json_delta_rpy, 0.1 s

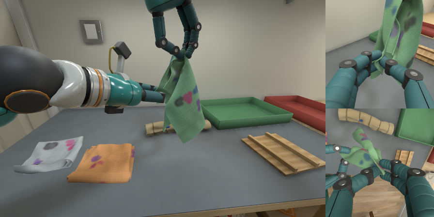R 528 -74 287, 14 -35 -93, 35 -86 38, 0, tips 0 -6 143, 12 7 145, -12 7 145. L 521 -17 190, 69 -66 -31, -69 -72 -1, 0, tips 0 6 146, 12 -4 148, -12 -6 148. Base. Head -4 24. Camera 200 -6 295, 91 -6 -41, -7 -100 0

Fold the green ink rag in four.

{"right": {"position": {"x": 1.2, "y": -2.3, "z": -2.8}, "rotation": {"roll": 1.8, "pitch": 0.6, "yaw": 0.5}}}
